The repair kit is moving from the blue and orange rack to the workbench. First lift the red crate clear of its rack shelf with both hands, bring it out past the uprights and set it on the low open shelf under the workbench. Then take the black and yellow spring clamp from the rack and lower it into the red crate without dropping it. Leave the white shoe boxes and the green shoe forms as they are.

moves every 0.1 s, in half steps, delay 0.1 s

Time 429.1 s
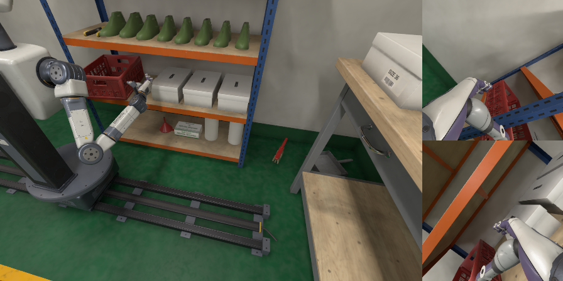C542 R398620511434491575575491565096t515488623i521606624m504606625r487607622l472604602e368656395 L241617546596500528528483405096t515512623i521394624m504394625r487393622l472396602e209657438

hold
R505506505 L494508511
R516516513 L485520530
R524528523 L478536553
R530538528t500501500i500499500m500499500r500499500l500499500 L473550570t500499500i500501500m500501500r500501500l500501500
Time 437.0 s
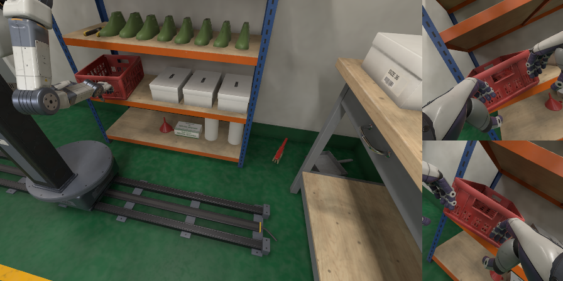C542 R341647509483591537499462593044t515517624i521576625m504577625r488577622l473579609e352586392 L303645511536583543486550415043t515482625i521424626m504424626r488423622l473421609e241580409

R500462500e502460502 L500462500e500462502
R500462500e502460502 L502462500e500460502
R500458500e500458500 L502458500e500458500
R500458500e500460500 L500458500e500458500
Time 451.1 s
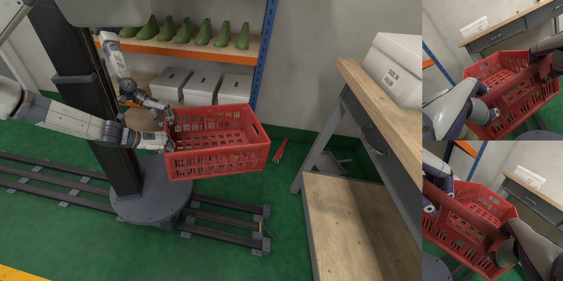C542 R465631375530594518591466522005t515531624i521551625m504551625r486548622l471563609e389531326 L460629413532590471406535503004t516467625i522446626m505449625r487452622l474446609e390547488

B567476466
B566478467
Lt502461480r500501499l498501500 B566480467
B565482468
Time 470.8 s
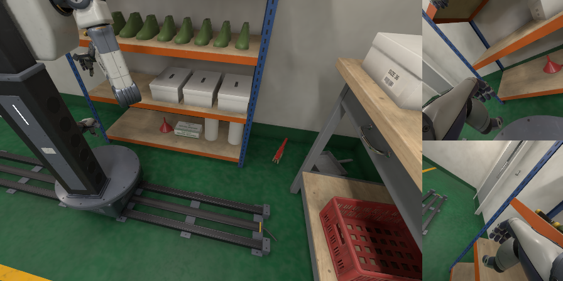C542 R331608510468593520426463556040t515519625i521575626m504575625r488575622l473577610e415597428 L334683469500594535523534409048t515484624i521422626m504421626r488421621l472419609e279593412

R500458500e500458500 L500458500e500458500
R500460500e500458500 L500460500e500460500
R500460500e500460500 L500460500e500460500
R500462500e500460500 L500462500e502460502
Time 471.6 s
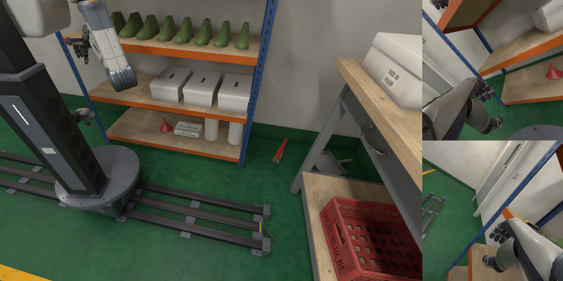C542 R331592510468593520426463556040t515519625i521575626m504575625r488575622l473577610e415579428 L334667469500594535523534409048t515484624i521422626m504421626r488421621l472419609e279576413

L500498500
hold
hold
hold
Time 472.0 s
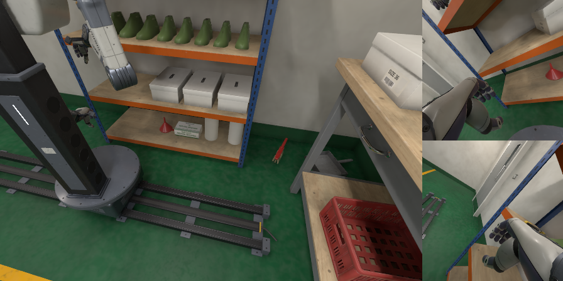C542 R331592510468593520426463556040t515519625i521575626m504575625r488575622l473577610e415578428 L334666469500594535523534409048t515484624i521422626m504421626r488421621l472419609e280575413

R493484517502498502500
R485466536504494503500
R478450555505490505500
R472438568507488507500e506500615
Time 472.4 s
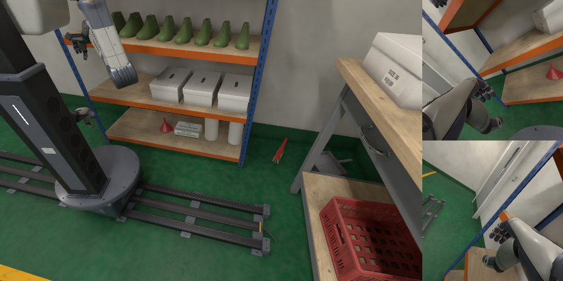C542 R329587515466592520425461553040t515519625i521575626m504575625r488575622l473577610e414579433 L334666469500594535523534409048t515484624i521422626m504421626r488421621l472419609e279575413

R470432576509486508500e506490625
R472430580509486508500e510478628
R475438583509486508500e513468622
R481444586509486506500e506464613
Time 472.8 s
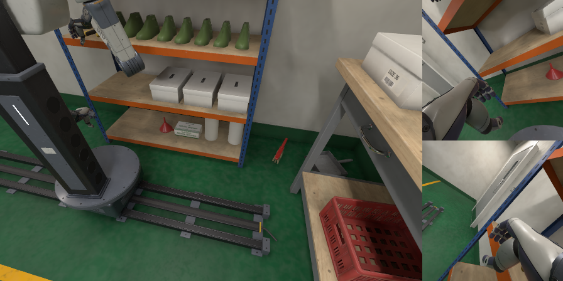C542 R322572532459589522423453543040t515519625i521575626m504575625r488575622l473577610e415577458 L334666469500594535523534409048t515484624i521422626m504421626r488421621l472419609e280575413

R486456579506492491500e492460604
R488466569503500474500e493446610
R490476565500504465500e500430614
R496484566500504465500e503420608 L500500500
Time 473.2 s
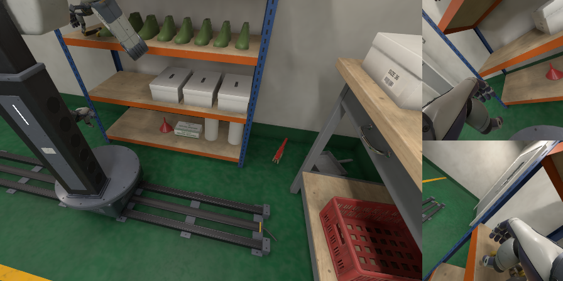C542 R319564548468592523416461538040t515519625i521575626m504575625r488575622l473577610e414568483 L334666469500594535523534409048t515484624i521422626m504421626r488421621l472419609e280575413

R500490567502504466500e496420593
R502494567502504464500e479430575
R503496565502504466500
R501496561502504468500
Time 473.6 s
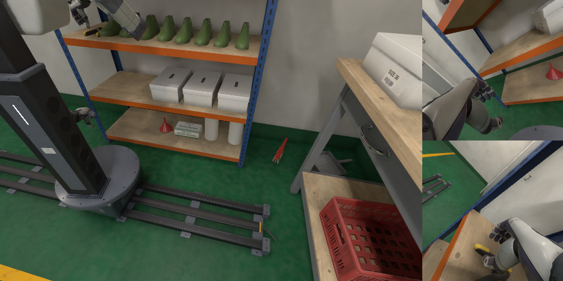C542 R321562563494597525410485540040t515519625i521575626m504575625r488575622l473577610e412551504 L334666469500594535523534409048t515484624i521422626m504421626r488421621l472419609e280575413

R502496547501504474500
R501498531501502482500
R499498516
R501498504500500498500
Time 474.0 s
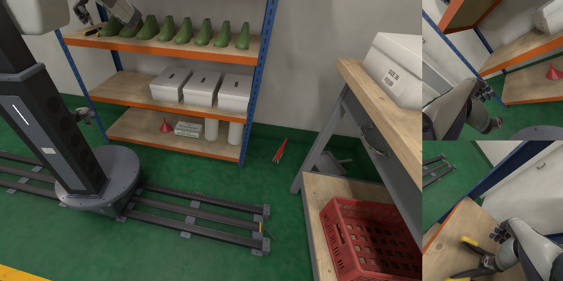C542 R321562572512596525409500542040t515519625i521575626m504575625r488575622l473577610e405542512 L334666469500594535523534409048t515484624i521422626m504421626r488421621l472419609e279575413

hold
hold
R500518500
R502534500500498500500
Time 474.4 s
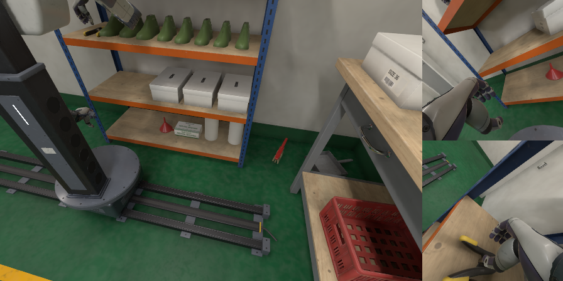C542 R321562573512596525409500542040t515519625i521575626m504575625r488575622l473577610e404541512 L334666469500594535523534409048t515484624i521422626m504421626r488421621l472419609e279575413

R504540501500496500500
R504538501
R504538499500498500500
R502532500500498500500
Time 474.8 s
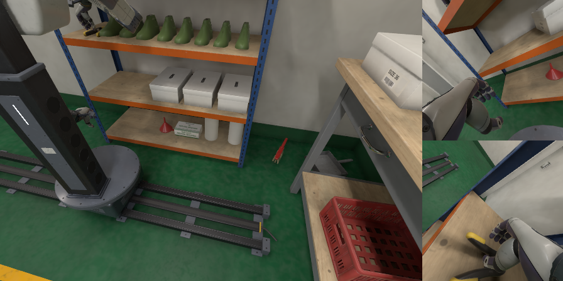C542 R322570573511596525408500540040t515519625i521575626m504575625r488575622l473577610e405544510 L334666469500594535523534409048t515484624i521422626m504421626r488421621l472419609e279575413

R502518500
hold
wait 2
Rt500506500i500494500m500495501r500494500l500496500
hold
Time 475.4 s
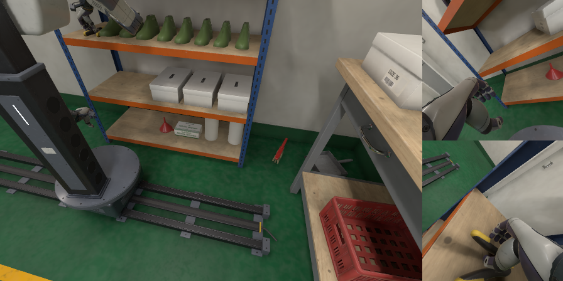C542 R322574573511596525408500540040t515519625i521575626m504575625r488575622l473577610e406546509 L334666469500594535523534409048t515484624i521422626m504421626r488421621l472419609e279575413

Rt500506500i500494500m500495500r500494500
Rt500505500i500494500m500494500r500494500l500496500
Rt500505500i500494500m500494500r500494500l500496500
Rt500505500i500494500m500494500r500494500l500496500
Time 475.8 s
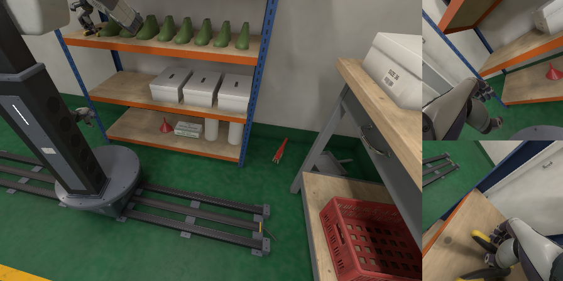C542 R322574573511596525408500540027t515526625i521568626m504569626r488568622l473573610e406546509 L334666469500594535523534409048t515484624i521422626m504421626r488421621l472419609e279575413

Rt500505500i500494500m500494500r500494499l500495500
Rt500505500i500494500m500494500r500494499l500495500
Rt500501500i500494500m500494500r500497500l500494500
Ri500493499m500494499r499500500l500494500
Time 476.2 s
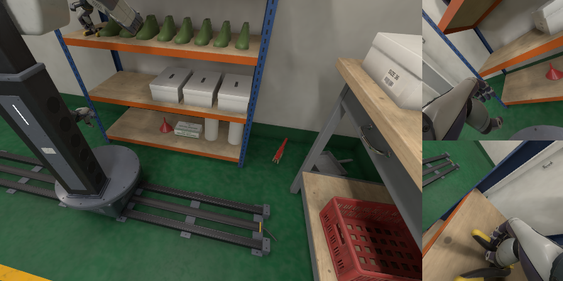C542 R322574573511596525408500540015t515531625i521560626m504561626r488561622l473566610e406546509 L334666469500594535523534409048t515484624i521422626m504421626r488421621l472419609e279575413

Rt500510497i500495498m500497498r500499500l500490500
Rt502527490i499489495m501495497r500497499
Rt504540482i499484493m501493496r501495498
Rt505540480i499480491m501490495r501495498
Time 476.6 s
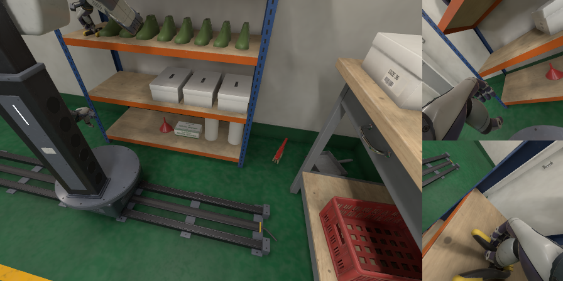C542 R322574573511596525408500540012t516532625i521558626m504559625r487560622l472557610e406546509 L334666469500594535523534409048t515484624i521422626m504421626r488421621l472419609e279575413

R494492501t504537481i499478490m501489495
R480478500i497477489
R469466503
R465460502t501535482i500475488m500488494
